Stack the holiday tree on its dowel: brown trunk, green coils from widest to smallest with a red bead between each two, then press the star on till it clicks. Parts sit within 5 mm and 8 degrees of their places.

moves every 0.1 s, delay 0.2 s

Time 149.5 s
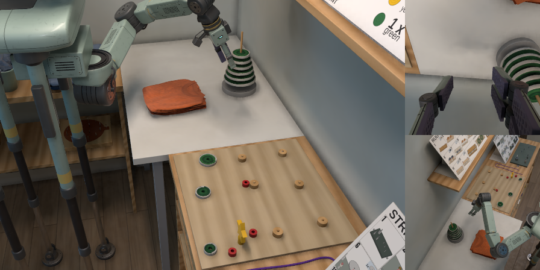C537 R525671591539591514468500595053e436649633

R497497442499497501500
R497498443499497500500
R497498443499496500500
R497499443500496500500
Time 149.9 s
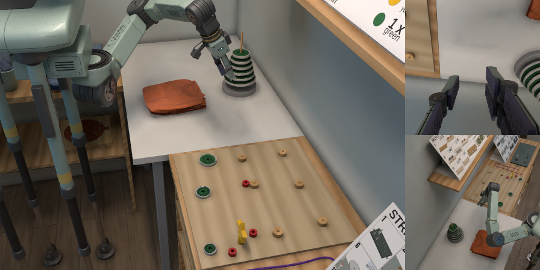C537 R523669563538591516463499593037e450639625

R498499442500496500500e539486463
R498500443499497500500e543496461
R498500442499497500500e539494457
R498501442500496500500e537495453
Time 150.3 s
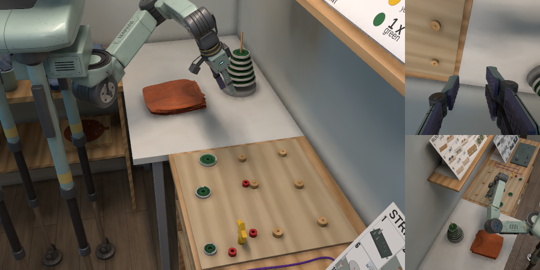C537 R522668540537591518457499590037e464630610

R498501443500496499500e536500450
R498502441499496499500e531499447
R498503443499497500500
R498503442499497500500
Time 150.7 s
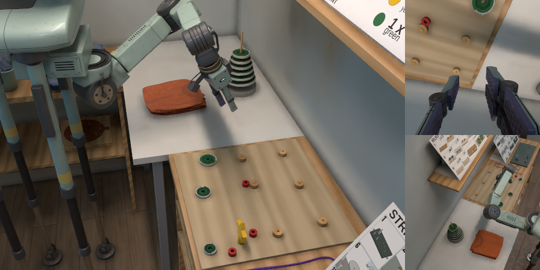C537 R521669515536591520452499588037e481629590

R499504443500497500500
R499506442500497500500
R499507442499497499500
R499507443499497499500
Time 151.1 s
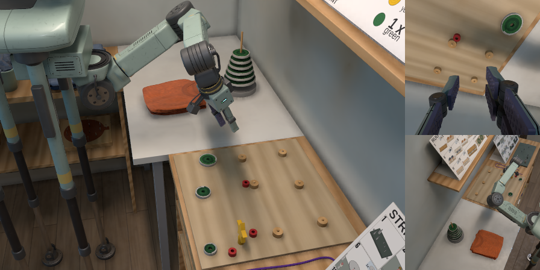C537 R520670491534591522447499585037e489626567

R499509442499497499500
R500511444499497500500
R500513444499498500500
R501515445499498499500
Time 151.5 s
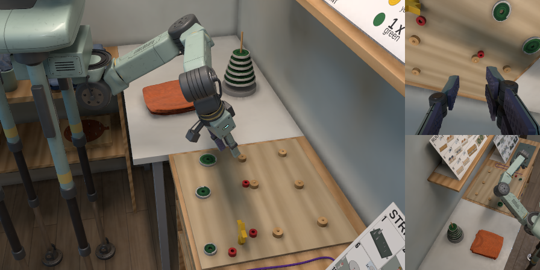C537 R519673467533591524443499582037e491628542

R501518446
R502523447499499499500
R503530452
R504536458
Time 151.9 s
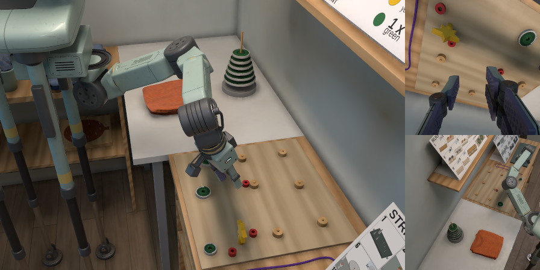C537 R519679443532591525440499580037e489634517

R505538472
R505537486
R504534496
R502532499500500500500
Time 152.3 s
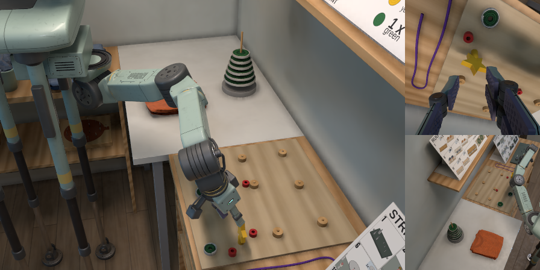C537 R519693426532591525439499579037e484645499

R501527500
R501524500
R501518500
R500514500
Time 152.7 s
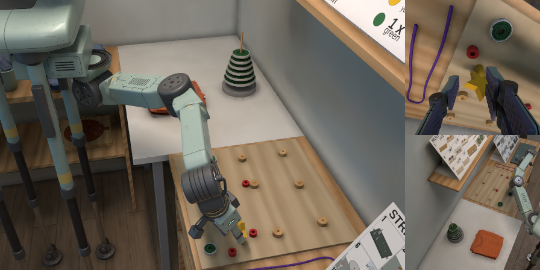C537 R520706425532591525439499579037e485651498

R500508500
hold
R500500500
hold
